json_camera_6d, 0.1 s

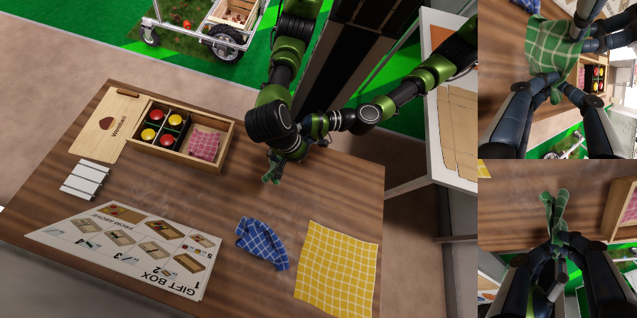R 128 -5 645, 1 20 98, -94 -34 8, 0, tips 0 -6 146, 12 8 147, -12 6 148. L 151 -45 705, -72 47 51, -70 -52 -50, 0, tips 0 5 146, 12 -5 147, -12 -5 148. Base. Camera 813, 7 -41 -91
{"right": {"position": [0.128, -0.005, 0.645], "rotation": [-0.346, 0.919, -0.186, -0.938, -0.337, 0.081], "gripper": 0.000, "thumb": [0.000, -0.006, 0.146], "index": [0.012, 0.008, 0.147], "middle": [-0.012, 0.006, 0.148]}, "left": {"position": [0.151, -0.045, 0.705], "rotation": [-0.032, 0.711, -0.702, -0.695, -0.520, -0.496], "gripper": 0.000, "thumb": [0.000, 0.005, 0.146], "index": [0.012, -0.005, 0.147], "middle": [-0.012, -0.005, 0.148]}, "base": [0.000, 0.000, 0.000]}

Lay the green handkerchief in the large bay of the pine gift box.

{"right": {"position": [0.128, -0.005, 0.645], "rotation": [-0.346, 0.919, -0.186, -0.938, -0.337, 0.081], "gripper": 0.000, "thumb": [0.000, 0.004, 0.142], "index": [0.012, 0.000, 0.144], "middle": [-0.012, -0.004, 0.143]}, "left": {"position": [0.151, -0.049, 0.702], "rotation": [-0.086, 0.697, -0.712, -0.761, -0.507, -0.405], "gripper": 0.001, "thumb": [0.000, -0.017, 0.134], "index": [0.012, 0.011, 0.139], "middle": [-0.012, 0.014, 0.138]}, "base": [0.000, 0.000, 0.000]}
